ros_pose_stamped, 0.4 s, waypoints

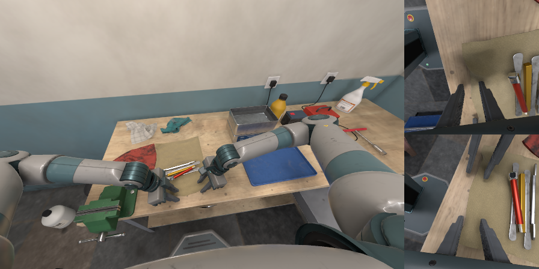R 380 -44 923, -1 37 -93, 98 20 7, 36. L 354 80 923, -1 -37 -93, 100 7 -4, 32. Base. Head -8 48. Camera 134 -11 1577, 66 -9 -75, -14 -99 0
right_pose: {position: {x: 0.3801, y: -0.0438, z: 0.9233}, orientation: {x: -0.614, y: -0.766, z: -0.145, w: 0.123}}
right_gripper: {position: 0.0360}
left_pose: {position: {x: 0.3541, y: 0.0803, z: 0.9229}, orientation: {x: 0.667, y: 0.720, z: -0.143, w: 0.127}}
left_gripper: {position: 0.0319}
base: {forward: 0.0000, left: 0.0000, turn_left: 0.000}
head: {pan: -0.140, tilt: 0.839}

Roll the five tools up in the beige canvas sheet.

right_pose: {position: {x: 0.3619, y: -0.0472, z: 0.9221}, orientation: {x: -0.622, y: -0.760, z: -0.136, w: 0.129}}
left_pose: {position: {x: 0.3430, y: 0.0826, z: 0.9230}, orientation: {x: 0.667, y: 0.720, z: -0.152, w: 0.117}}
